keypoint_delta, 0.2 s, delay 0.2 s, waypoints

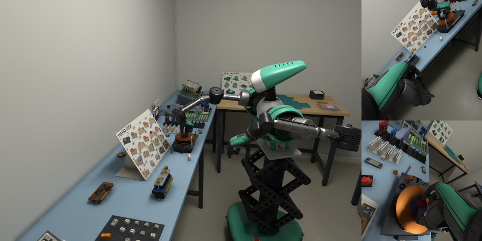R 14 673 1418, -1 100 1, 52 0 85, 12, tips 15 28 107, 18 65 108, 7 45 62, -10 43 56, -22 42 50. L 244 541 902, 1 100 0, 87 -1 -49, 38, tips 15 -10 125, 15 -83 126, 6 -43 74, -10 -40 66, -22 -39 59. Base. Camera 762, -1 37 93, 100 2 0

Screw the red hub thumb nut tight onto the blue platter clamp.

R498501505512500488486500506t500499500i500502500m500499501r500500500l501499501 L499500501506499497498500502t500500500i500500500m500500500r500500500l500500500 B500500500
